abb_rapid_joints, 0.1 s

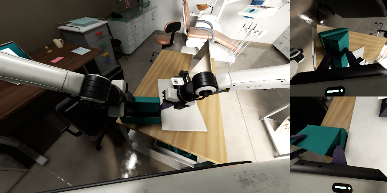R joints 102 55 -117 127 -109 47 -93, 424 -130 896, 30 34 -89, -8 -92 -38, 0. L joints 113 25 -120 125 -116 51 9, 436 21 935, 42 -27 -87, 88 -12 46, 54. Torso joints 367. Base. Head -7 50. Camera 144 -9 1332, 64 -8 -76, -12 -99 0
T_ROB_R: MoveAbsJ [101.6,54.6,-117.4,127.3,-109.2,47.4,-93.1], vmax, fine, tool0;
T_ROB_R: g_MoveTo 0.0;
T_ROB_L: MoveAbsJ [113.1,25.4,-120.0,124.5,-115.7,51.2,9.3], vmax, fine, tool0;
T_ROB_L: g_MoveTo 53.5;
Set_torso [366.7];
Set_base [0.0,0.0,0.0];
Set_head [-6.9,49.8];

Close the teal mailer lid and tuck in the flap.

T_ROB_R: MoveAbsJ [100.3,53.5,-118.4,126.2,-110.3,47.7,-92.6], vmax, fine, tool0;
T_ROB_L: MoveAbsJ [109.9,24.4,-122.4,129.1,-131.6,55.1,20.7], vmax, fine, tool0;
T_ROB_L: g_MoveTo 52.8;
Set_torso [365.8];
Set_base [-0.1,0.0,0.0];
